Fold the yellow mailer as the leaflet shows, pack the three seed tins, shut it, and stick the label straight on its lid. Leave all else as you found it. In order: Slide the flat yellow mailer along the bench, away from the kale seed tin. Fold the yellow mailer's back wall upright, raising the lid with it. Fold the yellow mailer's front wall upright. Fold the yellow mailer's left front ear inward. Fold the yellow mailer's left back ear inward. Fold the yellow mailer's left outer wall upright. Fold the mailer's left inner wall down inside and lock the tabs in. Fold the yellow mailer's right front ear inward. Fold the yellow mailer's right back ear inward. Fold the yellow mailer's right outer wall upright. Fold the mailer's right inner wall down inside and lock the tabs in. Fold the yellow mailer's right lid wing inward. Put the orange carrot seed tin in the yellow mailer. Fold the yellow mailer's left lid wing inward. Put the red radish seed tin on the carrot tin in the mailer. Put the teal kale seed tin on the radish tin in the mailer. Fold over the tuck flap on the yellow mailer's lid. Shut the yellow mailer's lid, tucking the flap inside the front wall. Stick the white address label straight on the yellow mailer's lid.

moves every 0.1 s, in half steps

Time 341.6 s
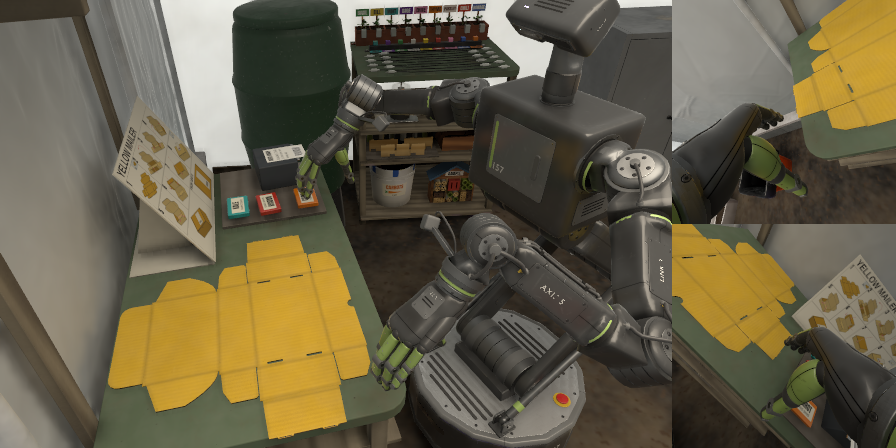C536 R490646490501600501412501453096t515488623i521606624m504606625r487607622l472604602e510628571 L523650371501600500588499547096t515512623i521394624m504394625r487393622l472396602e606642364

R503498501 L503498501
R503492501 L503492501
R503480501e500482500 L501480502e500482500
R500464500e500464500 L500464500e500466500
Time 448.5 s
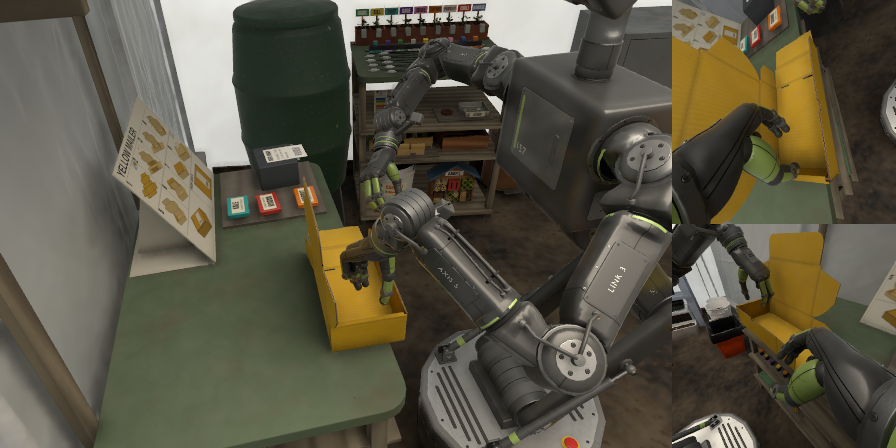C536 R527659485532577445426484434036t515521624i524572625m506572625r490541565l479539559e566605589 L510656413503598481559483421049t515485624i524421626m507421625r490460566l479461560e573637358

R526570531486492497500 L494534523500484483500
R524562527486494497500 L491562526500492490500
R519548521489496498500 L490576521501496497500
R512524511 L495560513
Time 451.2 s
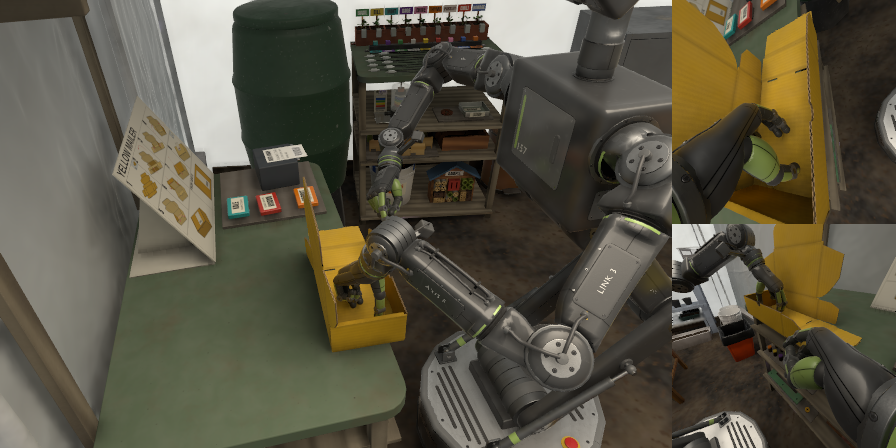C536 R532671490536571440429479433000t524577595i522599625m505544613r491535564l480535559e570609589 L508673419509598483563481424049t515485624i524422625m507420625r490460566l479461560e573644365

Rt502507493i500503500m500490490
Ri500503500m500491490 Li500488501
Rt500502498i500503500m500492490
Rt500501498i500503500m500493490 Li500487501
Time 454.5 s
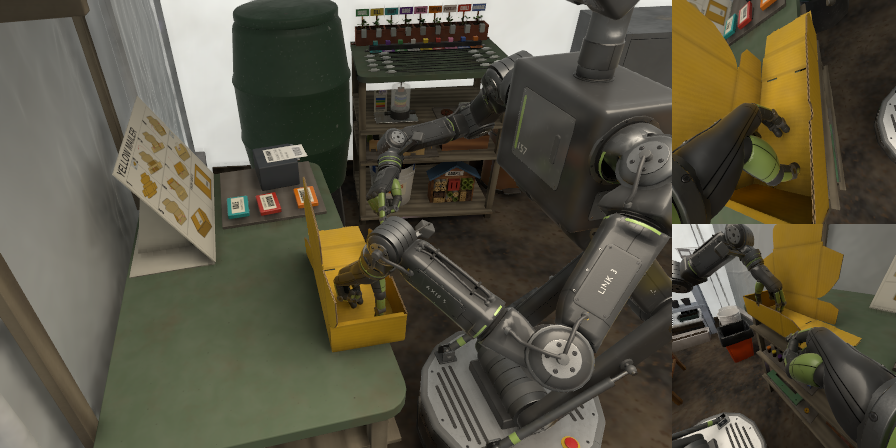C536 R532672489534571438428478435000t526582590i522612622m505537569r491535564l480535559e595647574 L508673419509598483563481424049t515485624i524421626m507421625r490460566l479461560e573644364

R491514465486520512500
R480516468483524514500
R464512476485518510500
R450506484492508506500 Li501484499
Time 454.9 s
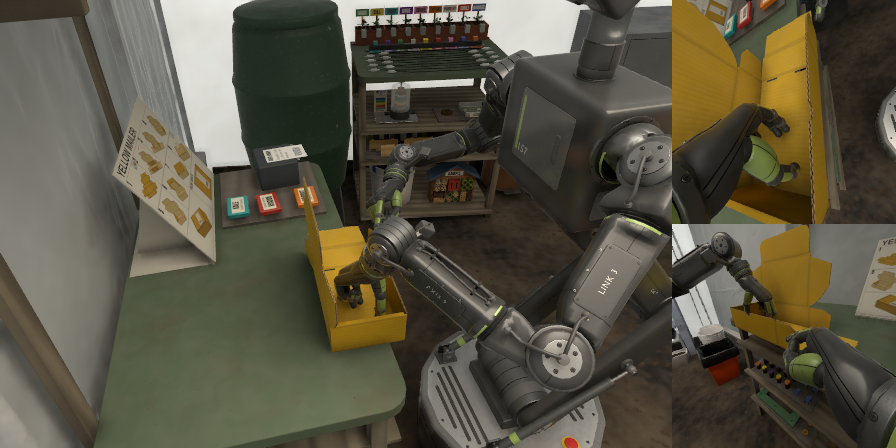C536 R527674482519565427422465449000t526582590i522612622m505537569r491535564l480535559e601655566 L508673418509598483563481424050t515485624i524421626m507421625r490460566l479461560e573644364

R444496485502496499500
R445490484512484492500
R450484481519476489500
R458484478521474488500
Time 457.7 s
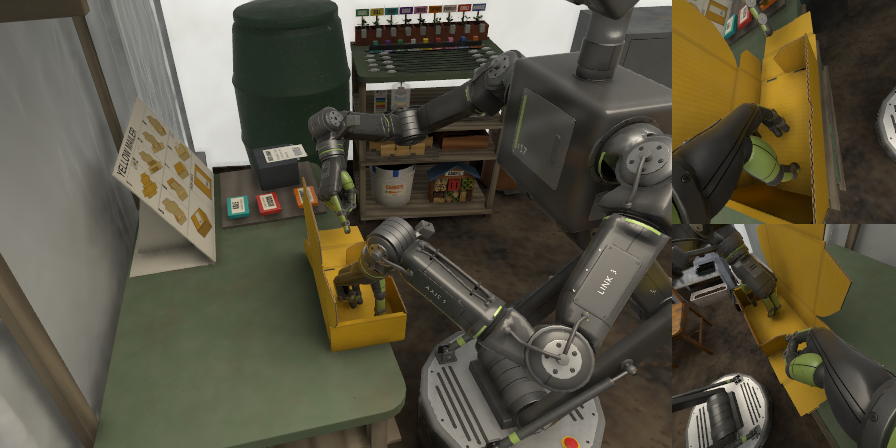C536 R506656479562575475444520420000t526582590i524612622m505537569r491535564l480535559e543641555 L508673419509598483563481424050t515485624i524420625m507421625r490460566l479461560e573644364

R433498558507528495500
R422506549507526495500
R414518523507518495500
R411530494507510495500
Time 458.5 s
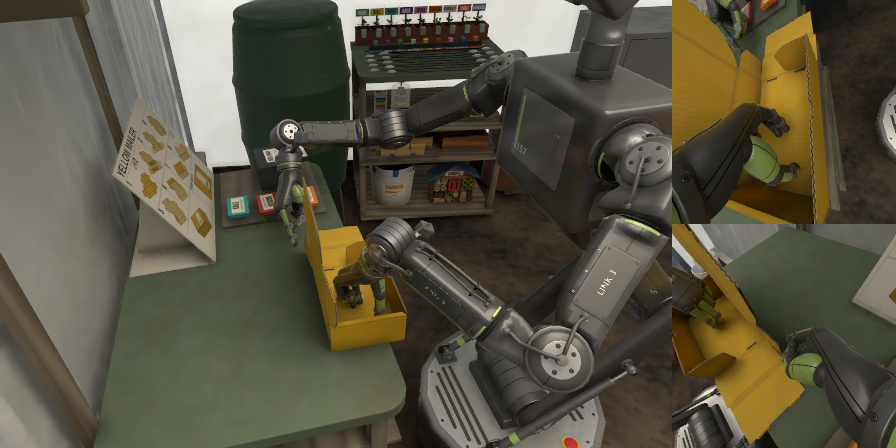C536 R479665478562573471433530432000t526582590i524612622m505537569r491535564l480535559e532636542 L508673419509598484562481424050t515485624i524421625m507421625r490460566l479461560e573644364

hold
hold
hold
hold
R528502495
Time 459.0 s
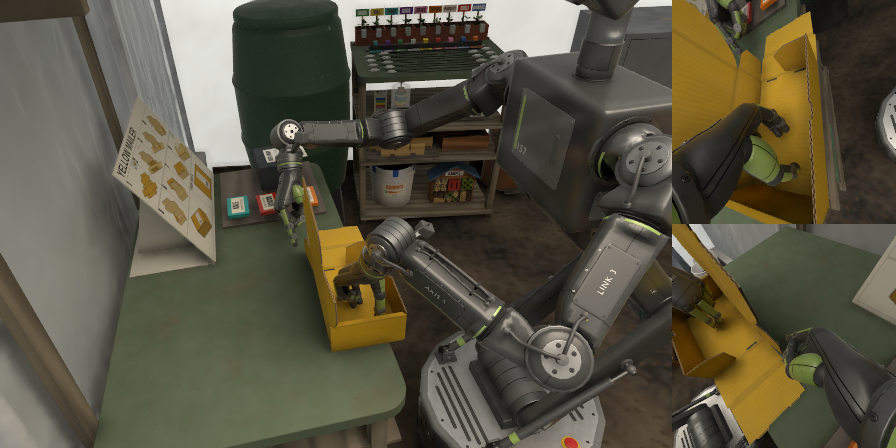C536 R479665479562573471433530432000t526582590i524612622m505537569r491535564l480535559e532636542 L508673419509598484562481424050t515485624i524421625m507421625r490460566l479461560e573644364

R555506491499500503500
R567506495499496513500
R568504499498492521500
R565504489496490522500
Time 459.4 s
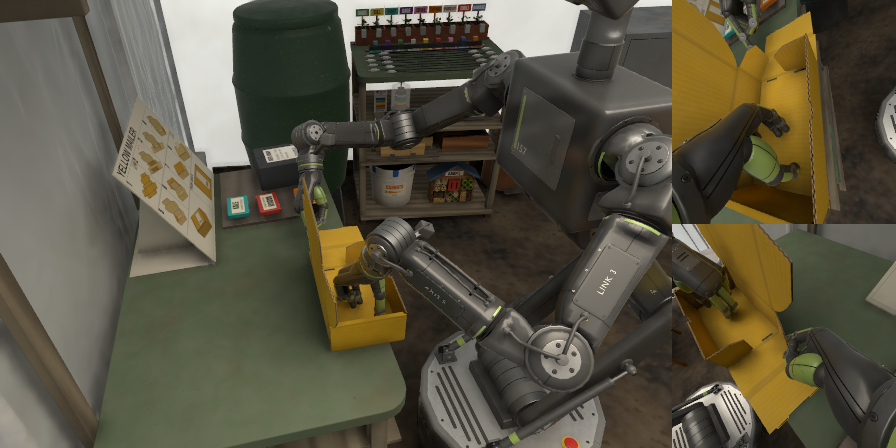C536 R492667478556578472432523430000t526582590i524612621m505537569r491535564l480535559e541641551 L508673419509598484562481424050t515485624i524421625m507421625r490460566l479461560e573644364

R557504473494490523500
R544506458494490523500
R531508447493488525500
R514510439493490525500
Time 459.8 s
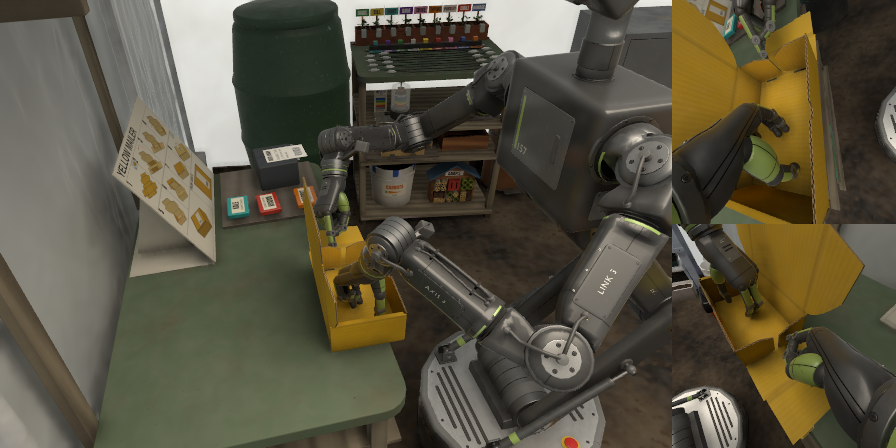C536 R501668470543586472435507424000t526582590i523612622m505537569r491535564l480535559e547646553 L508673419509598483563481424050t515485624i523421625m507421625r490460566l479461560e573644364

R499510440497496524500
R490506446505508525500
R488502455513518525500
R487500463517520525500
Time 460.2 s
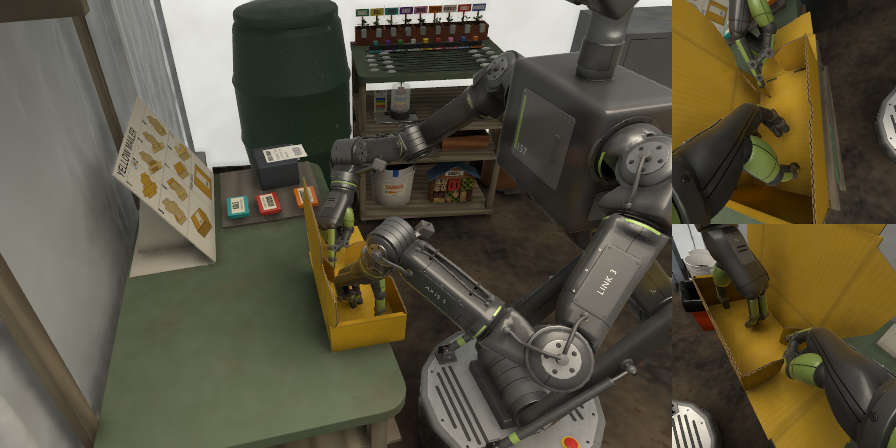C536 R500670458525593474431498427000t526582590i524611622m505537569r491535564l480535559e546649547 L508673419509598484563481424050t515485624i523421625m507421625r490460566l479461560e573644364

R486500469516520523500
R488500479511516516500
R492500488507508510500 Li501486500
R495500496
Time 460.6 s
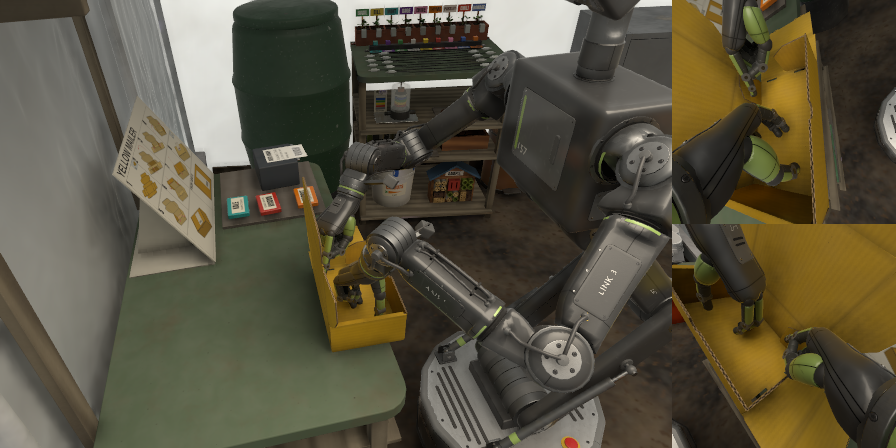C536 R497671453510598480424494435000t526582590i524610623m505537569r491535564l480535559e545651542 L508673419509598484563481424050t515485624i523420625m507421625r490460566l479461560e573644364

hold
R497500499500502500500
hold
R499500503499500498500
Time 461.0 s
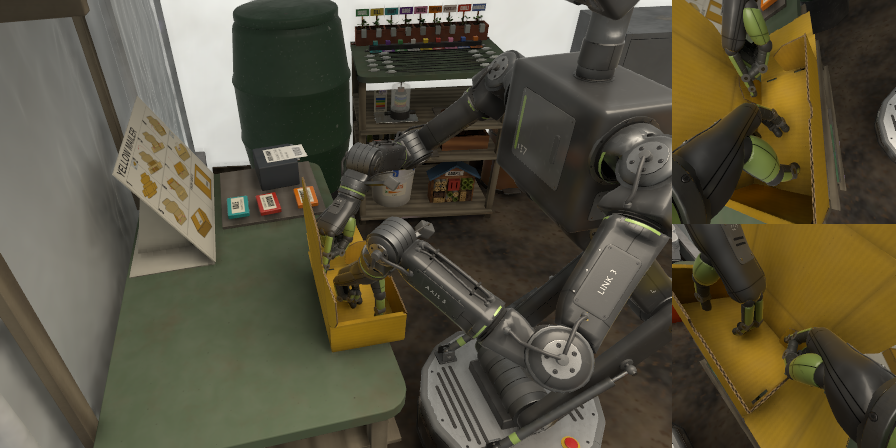C536 R497671453509598480424494436000t526581590i524609623m505537569r491535564l480535559e545651542 L508673419509598484563481424050t515485624i524420625m507421625r490460566l479461560e573644364

R503498508498500497500
R512490521492502491500
R524482535484504484500
R529476546478506479500i500502499 Li501487500
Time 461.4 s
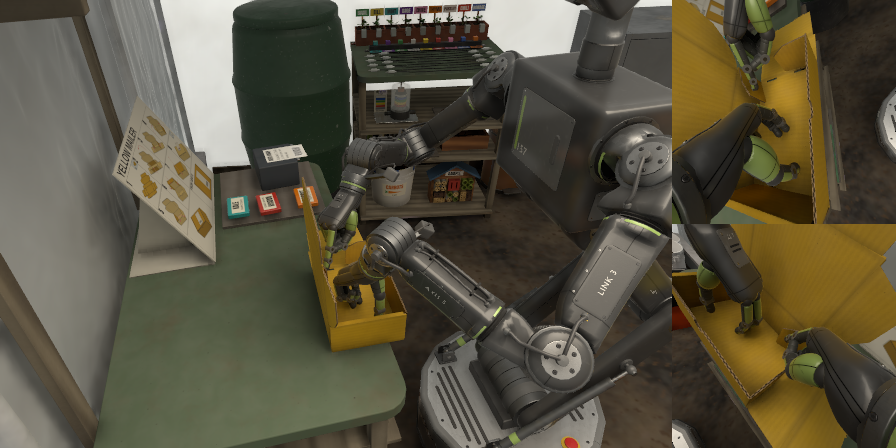C536 R500669457515595474422495437000t526582590i524611622m505537569r491535564l480535559e547651547 L508673418509598484563482424050t515485624i524420625m507421625r490460566l479461560e573644364

R527470549474510477500i501501500
R517466549474516477500
R507466546475520481500
R502478545474520484500
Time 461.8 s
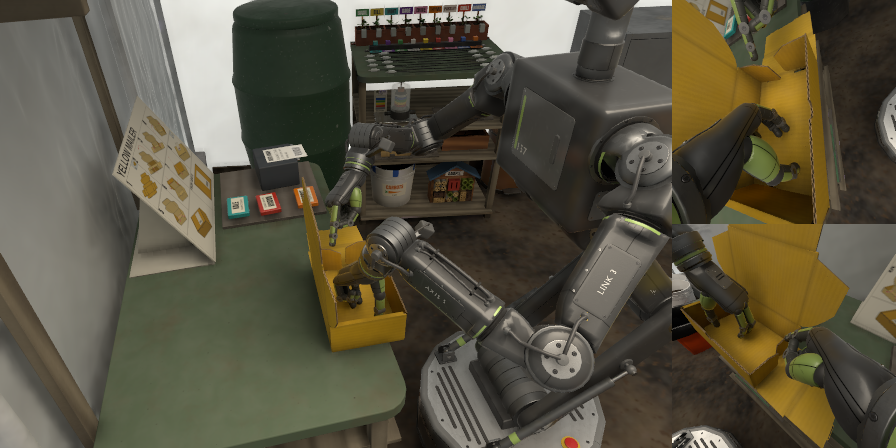C536 R504661467525585454415496447000t526583589i525612622m505537569r491535564l480535559e556649558 L508673418509598484563481424050t515485624i524420625m507421625r490460566l479461560e573644364

R501492548473520485500
R503500549471520486500 Li500487500
R503506549469518487500
R501508550469518487500
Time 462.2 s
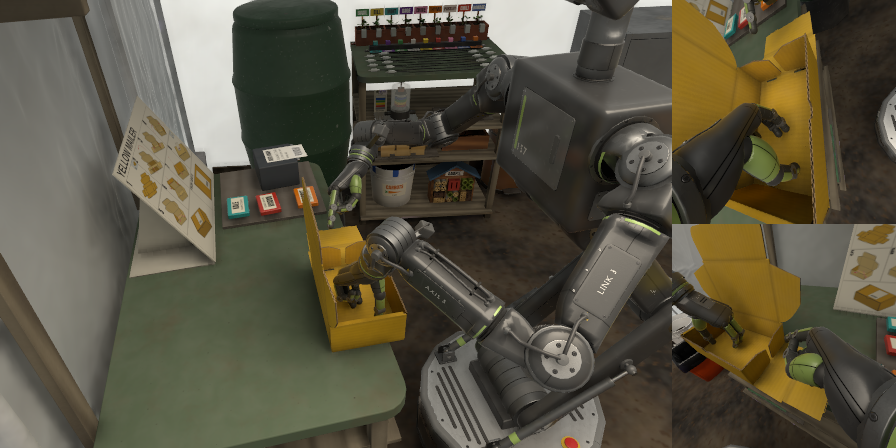C536 R505660477525570433408496461000t526583589i525612622m505537569r491535564l480535559e569649567 L508673419509598484563481424050t515485624i524420625m507421625r490460566l479461560e573644364

R499508552469518487500e566506518
R498508553469518487500e565510509 Li501488500
R499510552471518486500
R499508544478516489500
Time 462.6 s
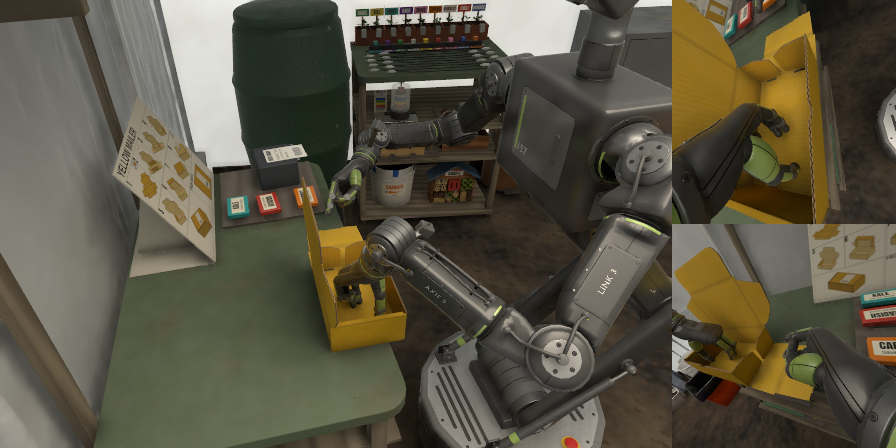C536 R504661488520550416403498475000t526583589i525612622m505537569r491535564l480535559e584650570 L508673419509598483563481424050t515485624i523420625m507421625r490460566l479461560e573644364

R497504531483512493500
R499502516489506495500
hold
R499500498
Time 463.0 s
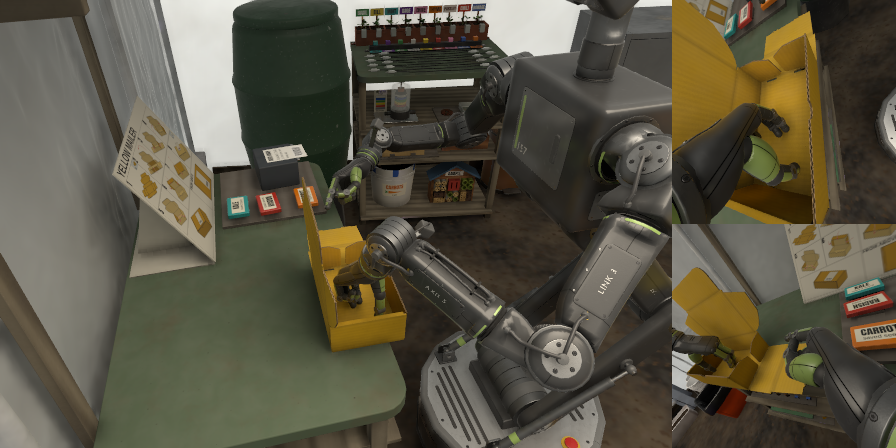C536 R504661492517542411402500481000t526583589i525612622m505537569r491535564l480535559e588652570 L508673419509598483563481424050t515485624i523420625m507421625r490460566l479461560e573644364

hold
R499500498t497486515i499480505m500501519r499505502l500501500
R502506503496504501500t493442535i499471505m501534554
R508516509488508501500t489438532m501536550r500503503l500501500
R514526517480514499500t492451517i500487499m501534528r500501501l500501500 Li502488500
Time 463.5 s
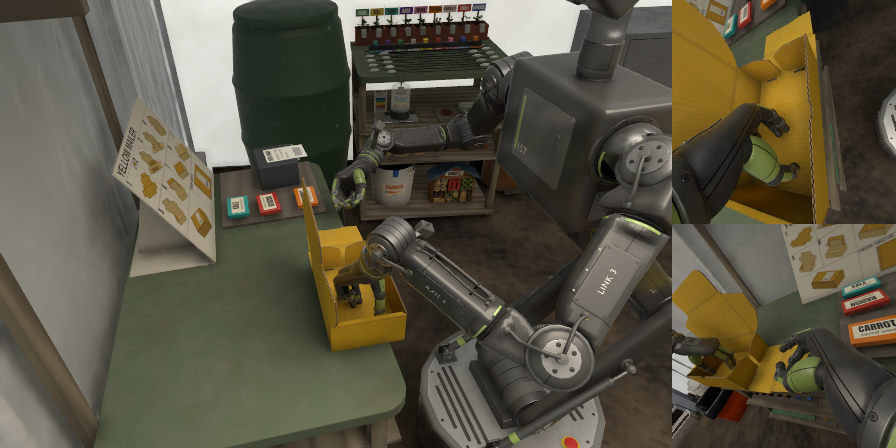C536 R505663493514538409401499484020t520538621i524586627m505561618r490539566l480536559e592653568 L508673419509598483563481424050t515485624i524420625m507421625r490460566l479461560e573644364

R519532524474518498500t495476503i500494499m501518507r500501500l500501500
R520534525471520501500m500509503l500501500
R520536525471520501500l500501500
R520536525470520499500l500501500
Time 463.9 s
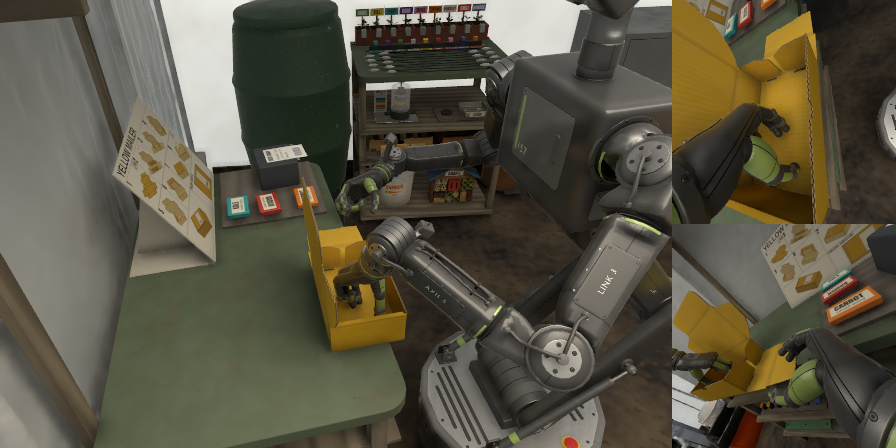C536 R509669498501518402400497499050t515515624i524580626m506579625r490540566l479538559e607661557 L508673418509598483563481425050t515485624i524420625m507421625r490460566l479461560e573644364

R519540524472520498500l500501500 Li501489500
R515554519473520499500
R510568508477518499500
R504564471486510500500e502518447
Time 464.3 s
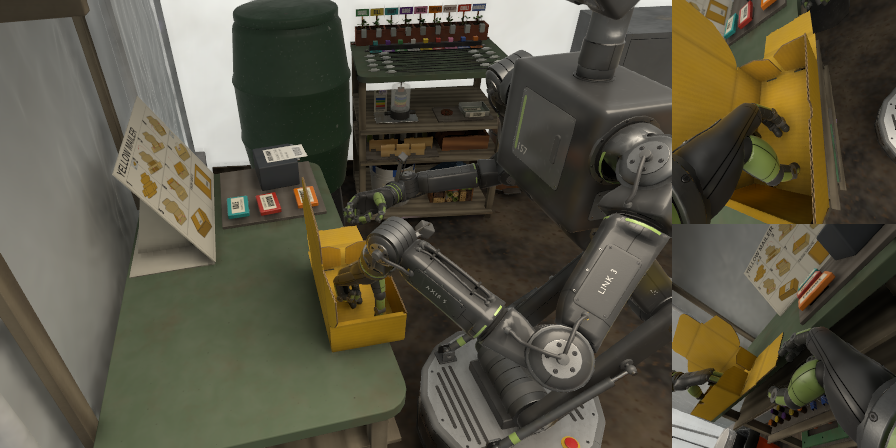C536 R512680502486498401401500514050t515514624i524580626m506579625r490540566l479538559e615667540 L508673418509598483563481425050t515485624i524420625m507421625r490460566l479461560e573644364

R500548437e495508482
R504526414e499502496
R509502408e506498498 Li501490501
R512482419504498499500e508496504
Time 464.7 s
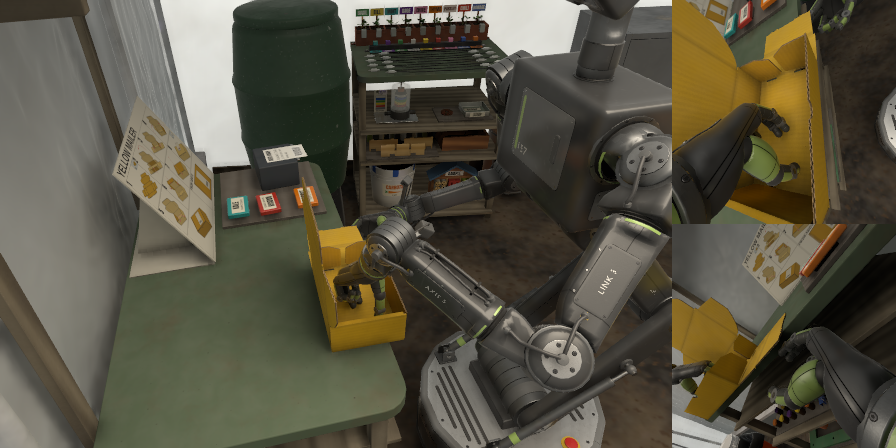C536 R513686486485496401401499515050t515514624i524580626m506579625r490540566l479538559e615668537 L508673418509598483563481425050t515485624i524420625m507421625r490460566l479461560e573644364

R509470443509496499500
R504462471519494496500e495484552
R499456488529492497500
R497452495533490499500
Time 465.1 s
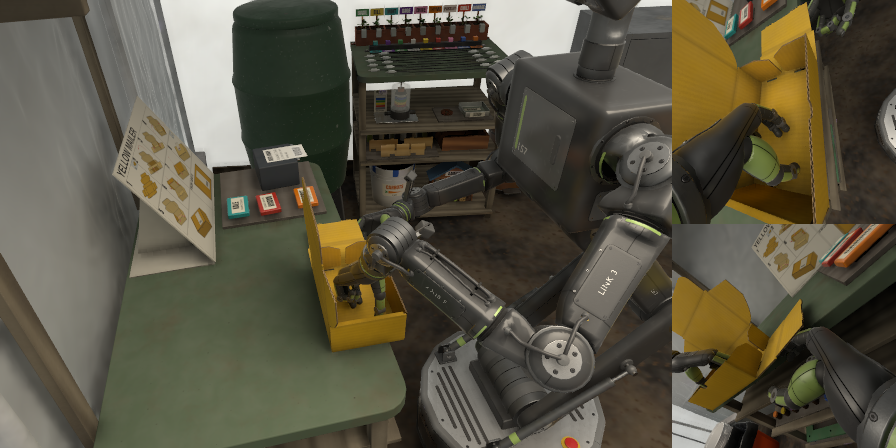C536 R515679477489510401401499511050t515514624i524580626m506579625r490540566l479538559e613664549 L508673418509598484563482424050t515485624i524420626m507421625r490460566l479461560e573644364

R497454495531490503500i500499500e413428638
R498458490523490506500e438450579 Li501490500
R496470491518494502500e481490515
R495484493512498499500i501500499e503508491
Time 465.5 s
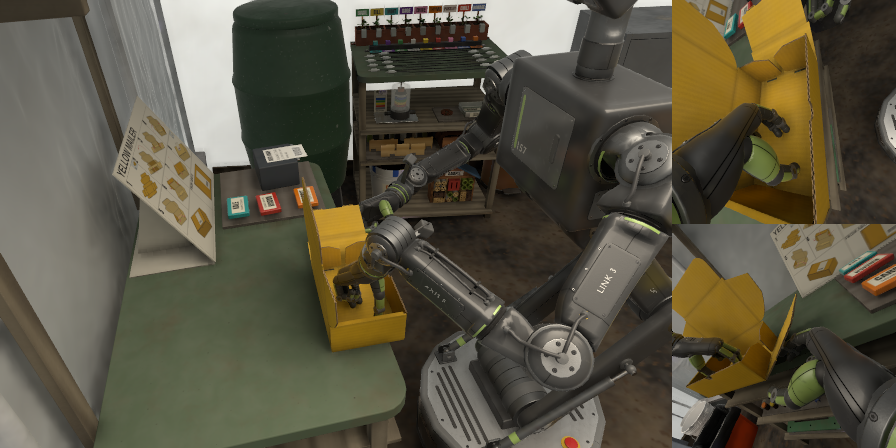C536 R515672476495528404400496504049t515514624i523578626m506579625r490540566l479538559e601654566 L508673419509598483563481425049t515485624i524421625m507421625r490460566l479461560e573644364

R497496499e502506496
hold
R497500499
hold
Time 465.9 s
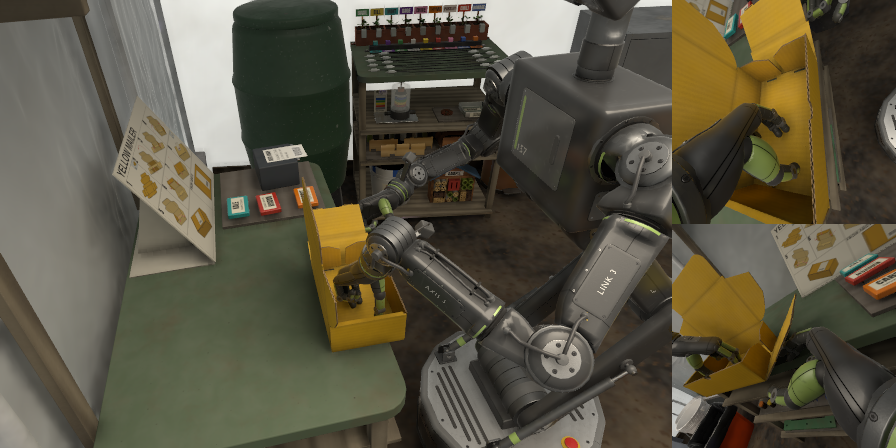C536 R515671476495530405400496504049t515514624i523578625m506579625r490540566l479538559e602655566 L508673419509598483563481424050t515485624i524421625m507421625r490460566l479461560e573644364

R497498499501500502500i501501501
R496488498508498504500
R495472496515496507500
R494454495521494512500i501502500
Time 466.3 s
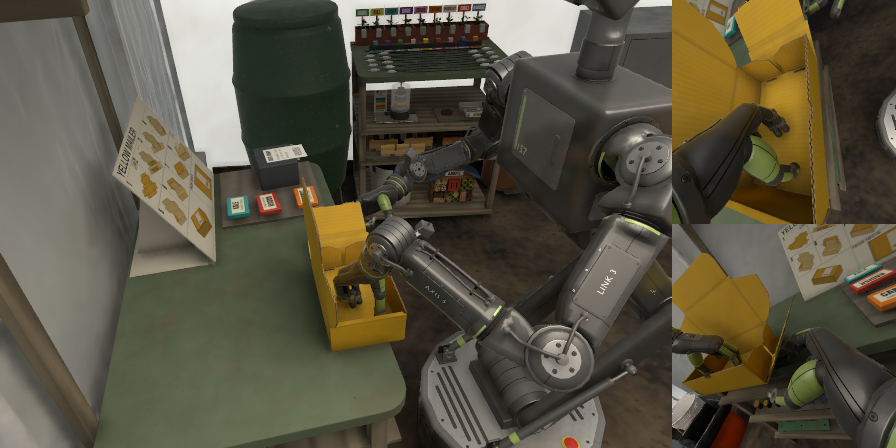C536 R514668476496537407400492501050t515514624i524579626m506579625r490540566l479538559e602657564 L508673419509598483563481425050t515485624i524421625m507421625r490460566l479461560e573644364

R493442493527490518500
R493440486526488521500
R494446477525488522500
R498456465524486525500i501500500
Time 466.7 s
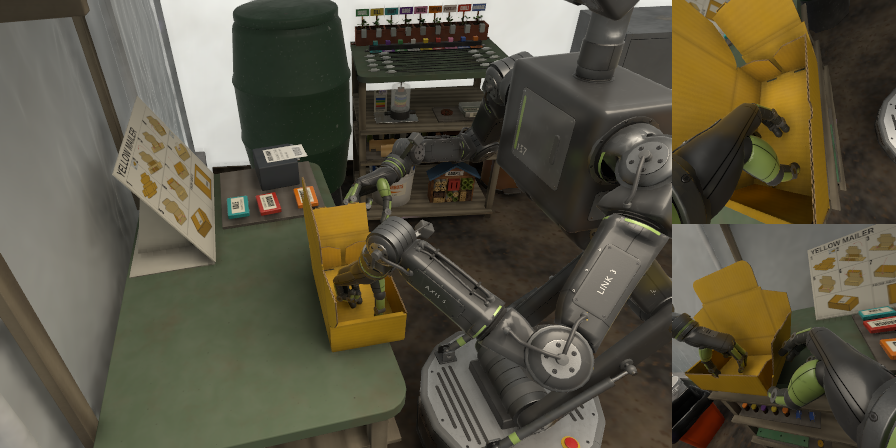C536 R513656473496554416403477490050t515514624i524580625m506579625r490540566l479538559e596658562 L508673419509598483563481425050t515485624i524421625m507421625r490460566l479461560e573644364

R500466454523486526500
R501480446521488527500
R502494440522490528500
R502506450522490528500
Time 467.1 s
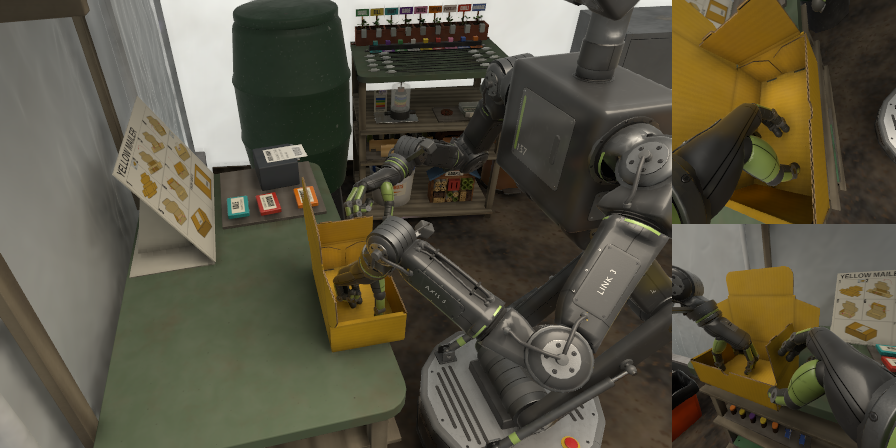C536 R513653461490566426412460476050t515514624i524579625m506579625r490540566l479538559e587663555 L508673419509598483563481424050t515485624i524421625m507421625r490460566l479461560e573644364

R498512465521490527500
R496518473521490527500i500501500
R496522476521492527500
R495522479522498524500i499501500
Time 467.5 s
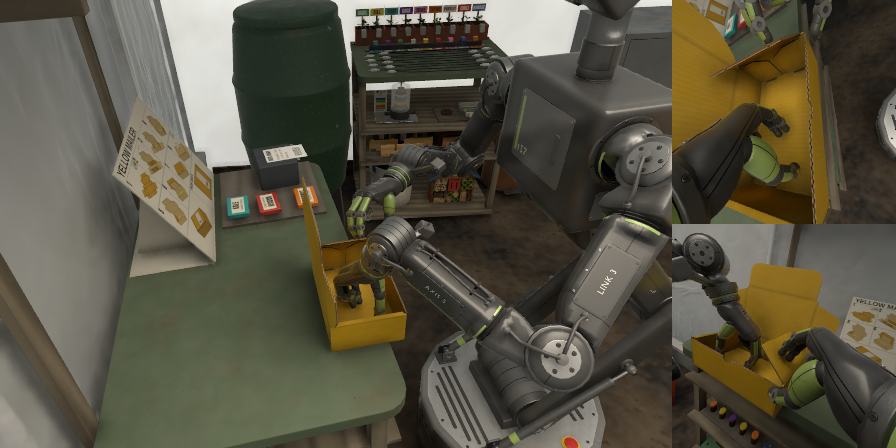C536 R512657456480574436423447463050t515514624i525580625m506579625r490540566l479538559e583664552 L508673419509598483563481425050t515485624i524421625m507421625r490460566l479461560e573644364

R494522480521500517500
R491518484526500502500
R491514487530498487500
R490512490532498480500i500499500
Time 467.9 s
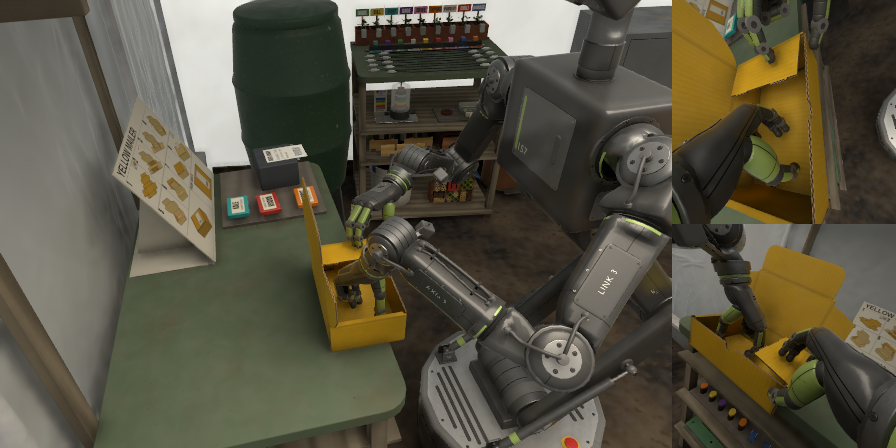C536 R511661454480585451424455453050t515514624i524580625m506578625r490540566l479538559e578666546 L508673419509598483563481425050t515485624i524420625m507421625r490460566l479461560e573644364

R492514491532498480500m500502501 Li501491501
R494514492534502486500
R497512492536504492500
R497510492537506497500
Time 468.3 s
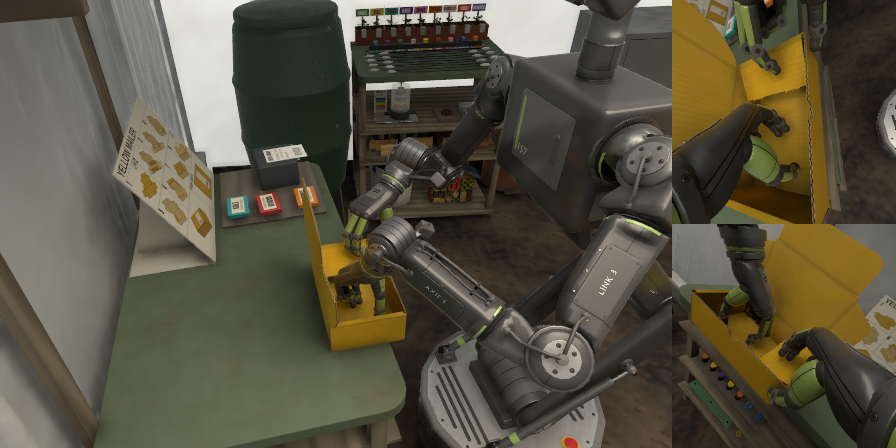C536 R511663453486596475420474445051t515514624i524579625m506580625r490540566l479538559e565665538 L508673419509598484563482424050t515485624i524420626m507421625r490460566l479461560e573644364

R498512494538506498500 Li501491500
R502510499537498497500t500501500
R503506505533488494500
R503504508531480496500m500498500
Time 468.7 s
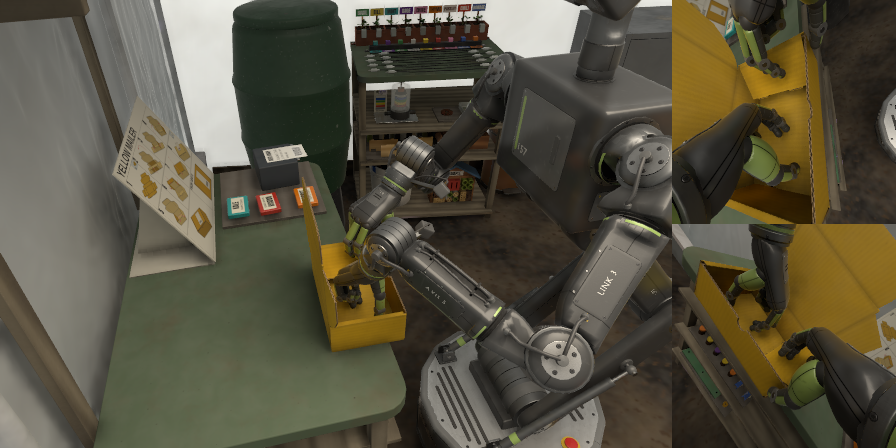C536 R511664453486599499423489437052t515514624i524579625m506583626r490540566l479538559e555662530 L508673418509598484563482424050t515485624i524420625m507421625r490460566l479461560e573644364

R504504509528476495500m500496500
R502506510520472498500m500495500
R498508511514468503500m500494500
R495508511511466505500m500493500
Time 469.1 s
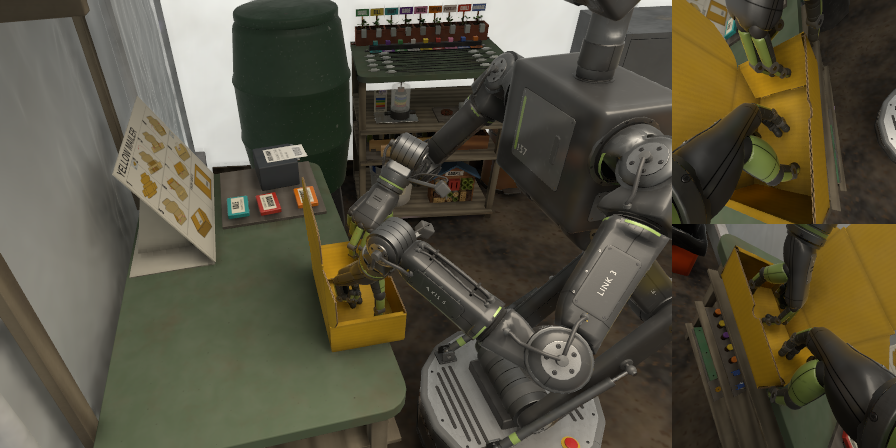C536 R511664455483598510439497421051t515514624i524579625m507582626r490540566l479538559e549658531 L508673419509598484563482424050t515485624i524420625m507421625r490460566l479461560e573644364

R494506512509466506500m500493499
R492506510509466506500
R490508510509466506500m499494499
R484508509508466509500 Li500492500
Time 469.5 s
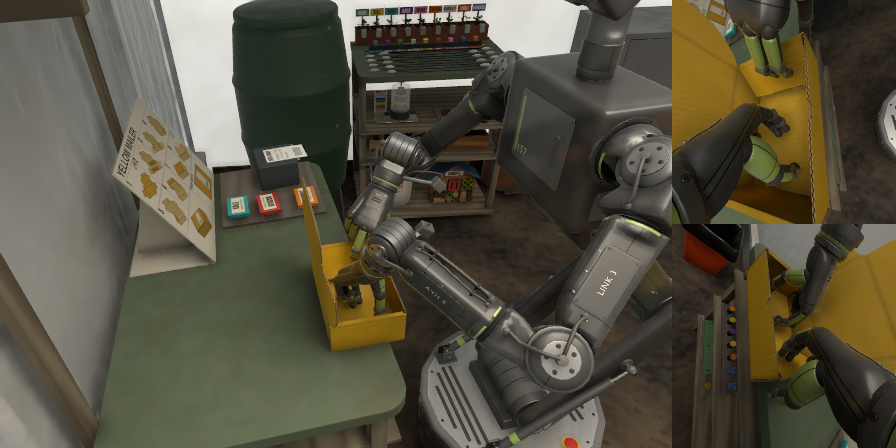C536 R509665456475596510459499409049t515514624i524579625m507578625r490540566l479538559e547654537 L508673419509598484563482424050t515485624i524420625m507421625r490460566l479461560e573644364

R477510509508466512500
R476510507507466514500
R475510505507468514500m499498500
R476508504506468513500
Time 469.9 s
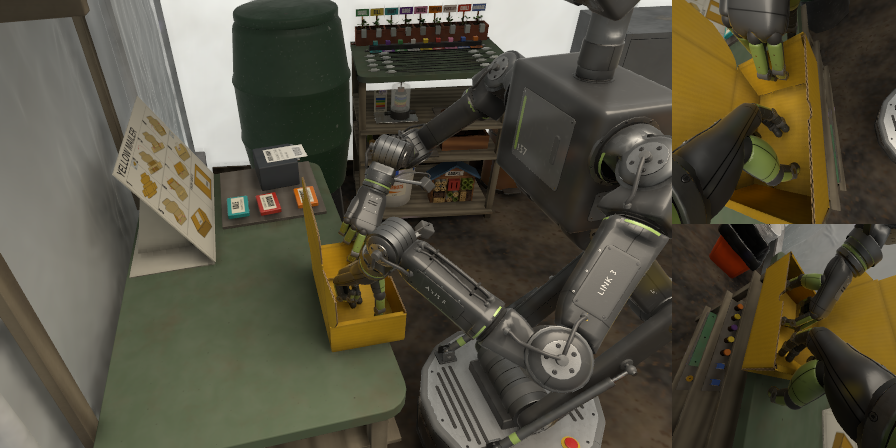C536 R504667457462592507487502401049t515515624i524579625m506578625r490540566l479538559e544650542 L508674419509598484563482424050t515485624i524420625m507421625r490460566l479461560e573644365

R479508505506468513500m499499500
R482508505506468513500 Li500492501
R483510504505470514500
R488508504505476511500m500500501
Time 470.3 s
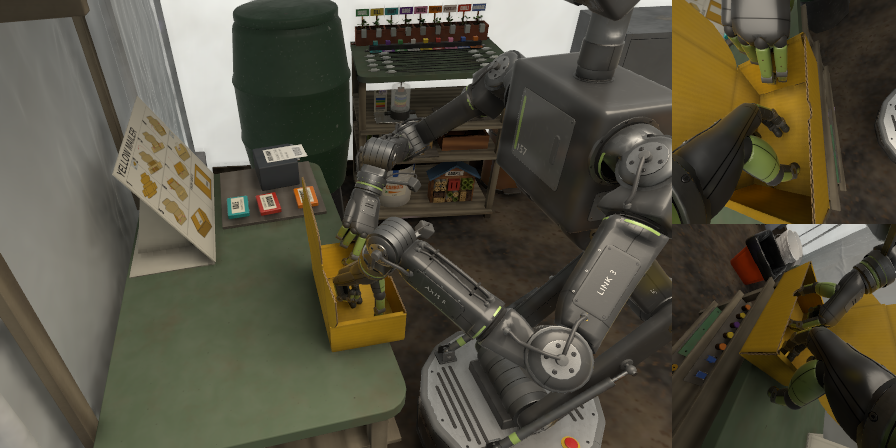C536 R500669457452587501509506401049t515515624i524580625m506577625r490540566l479538559e543647546 L508673419509598484563482424050t515485624i523421625m507421625r490460566l479461560e573644365

R492506503505484507500
R494502502502492503500
Rm501501500
hold
Rm500501499 Li501492501
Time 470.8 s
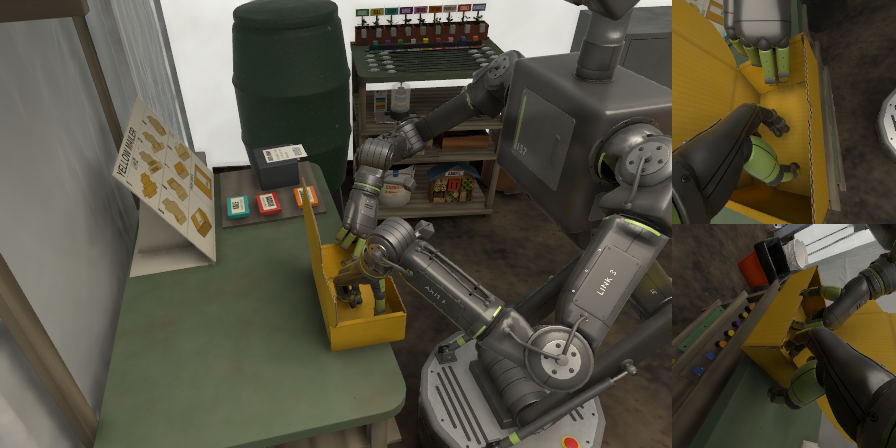C536 R499669457450586500515508401050t515515624i524581625m506579626r490540566l479538559e542646547 L508673419509598484563482424049t515485624i523421625m507421625r490460566l479461560e573644365

Rt500505500i500499500m500494499
Rm500495500
Rt500505500i500499500m500499500
Rt500504500m500501500 Li501491500
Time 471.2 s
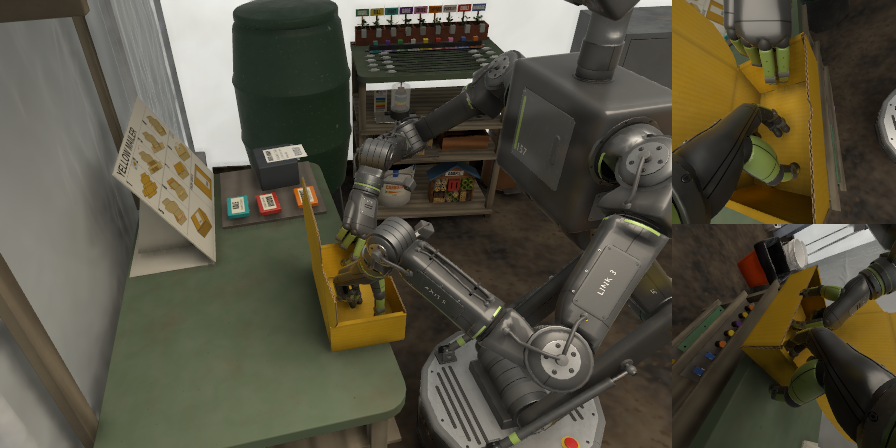C536 R499669457450586500515508401044t515520624i524581625m506577625r490540566l479538559e542646547 L508673419509598484563482424049t515485624i524421626m507421625r490460566l479461560e573644365

Rt500503500
Rt500503500
Rt500503500
R499498503t500503500i500499500
R499498503500498500500t500503500 Li500491501
Rt500501500m500498500
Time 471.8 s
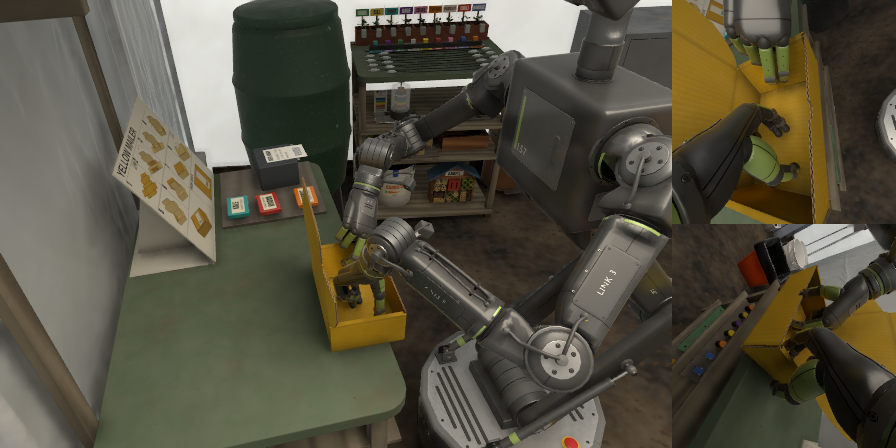C536 R499669457450586499515508402040t515525624i524582625m506578626r490540566l479538559e542646547 L508673419509598484563482424050t515485624i524421625m507421625r490460566l479461560e573644365

Rt500505499i499495500m500496499r500500499l500501499
Rt500504499r500500498
Rt500504499m500495499l500501498
Ri500495500r500500498
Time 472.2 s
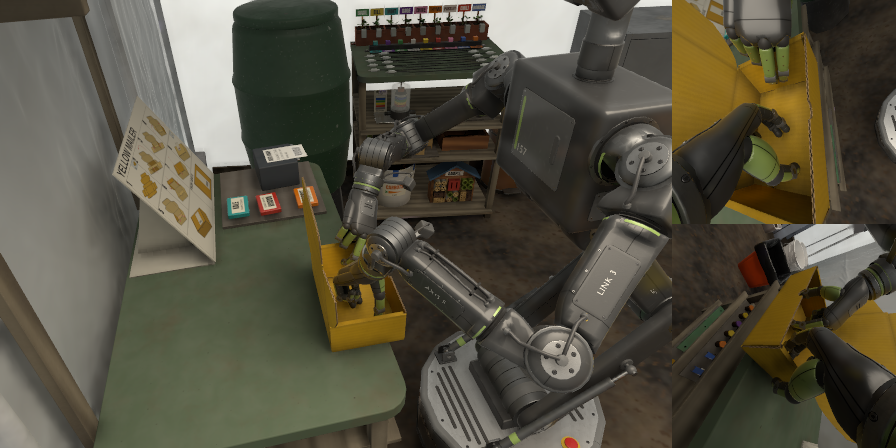C536 R499669457450586499516508402034t516529623i523580625m506576625r490540564l479539558e542646547 L508673419509598484563482424050t515485624i524421626m507421625r490460566l479461560e573644365

Rt500502500
hold
Rt500502500i500496500m500496500
hold
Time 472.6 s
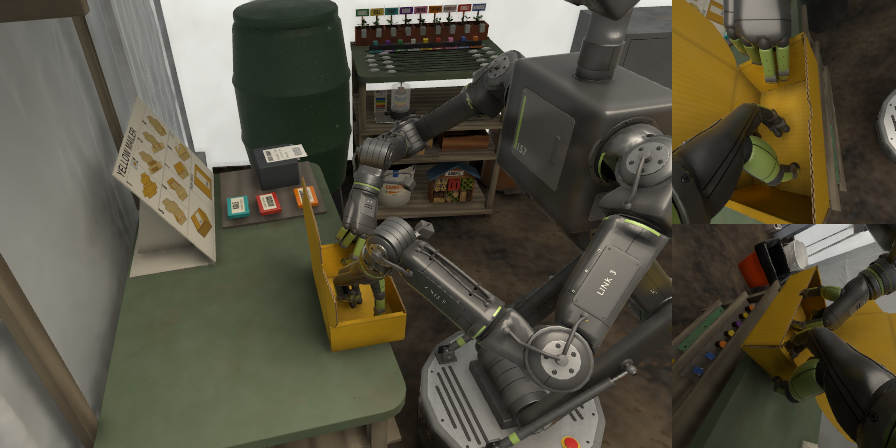C536 R499669457450586499516508402031t516531623i524578626m506574625r490540563l479540557e542646547 L508673419509598484563482424049t515485624i524421626m507421625r490460566l479461560e573644365

Rt500502499i500495499m500496499
Rm500496499
Rm500496499
Rt500501500
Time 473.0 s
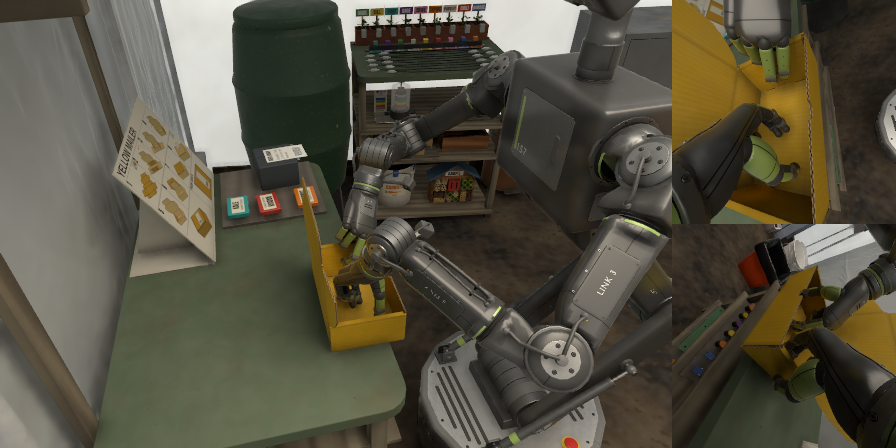C536 R499669457450586499516508402027t516533622i524576625m506573625r490540563l479540557e542646547 L508673419509598484563482424049t515485624i524421626m507421625r490460566l479461560e573644365

hold
Li500491500
hold
Ri499497500
hold
Rm500496499
Ri500497500 Li501491500
hold
hold
hold
Rt500501500 Li500491501
hold
Ri500497499
hold
hold
hold
hold
Li500492501
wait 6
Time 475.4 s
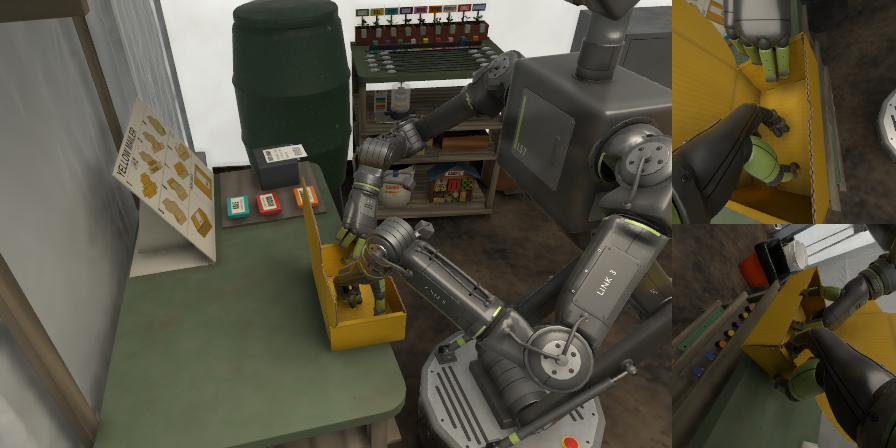C536 R499669457450586499516508402024t516534623i524575625m507572625r490540563l479540557e542646547 L508673419509598484563482424049t515485624i524421625m507421625r490460566l479461560e573644365

hold
hold
hold
Li501491501
hold
hold
hold
hold
hold
Li500491500
hold
hold
hold
hold
hold
Li500491500
hold
hold
hold
Li500491501
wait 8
Li501491500
hold
hold
hold
